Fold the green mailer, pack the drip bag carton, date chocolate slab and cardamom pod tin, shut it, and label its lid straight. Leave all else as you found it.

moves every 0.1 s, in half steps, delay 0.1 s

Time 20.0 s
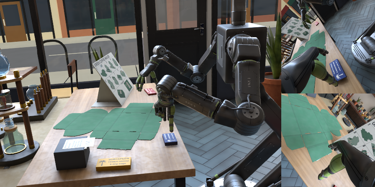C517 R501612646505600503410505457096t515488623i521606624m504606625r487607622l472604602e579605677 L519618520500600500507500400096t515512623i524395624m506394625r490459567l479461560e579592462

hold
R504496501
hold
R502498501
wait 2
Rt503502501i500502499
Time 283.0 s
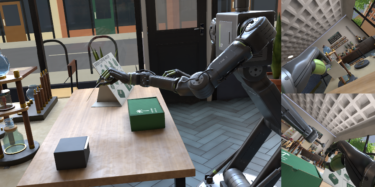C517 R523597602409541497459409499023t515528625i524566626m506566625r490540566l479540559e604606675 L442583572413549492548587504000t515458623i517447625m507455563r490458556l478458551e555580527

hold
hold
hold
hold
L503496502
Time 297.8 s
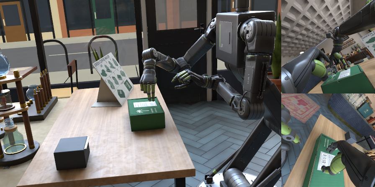C517 R505604590500600500484500401063t515508624i524586625m506587625r490540566l478540559e552586665 L535595592409540488538591515012t515472625i515435626m507456574r490460566l479461560e607610528

R514436587
R515450598i500499500m500499500
R514462597
R509478560
R505492519
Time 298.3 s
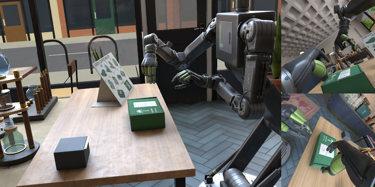C517 R508590614499600500484500401061t515509624i523584625m506585625r490540566l478540559e555582681 L535595592409540488538591515012t515472625i515435626m507456574r490460566l479461560e607610528

hold
hold
hold
hold
hold
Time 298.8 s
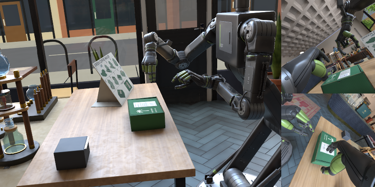C517 R508590615500600500484500401061t515509624i523584625m506585625r490540566l478540559e555582681 L535595592409540488538591515012t515472625i515435626m507456574r490460566l479461560e607610528

hold
R501498498
hold
hold
hold
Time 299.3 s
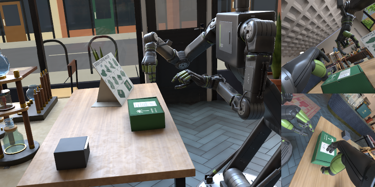C517 R508590615500600500484500401061t515509624i523584625m506585625r490540566l478540559e555582681 L535595592409540488538591515012t515472625i515435626m507456574r490460566l479461560e607610528

hold
hold
hold
hold
hold
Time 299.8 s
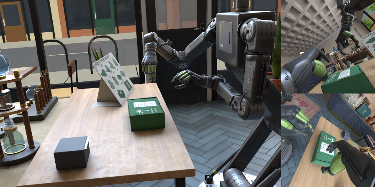C517 R508590615500600500484500401061t515509624i523584625m506585625r490540566l478540559e555582681 L535595592409540488538591515012t515472625i515435626m507456574r490460566l479461560e607610528

done
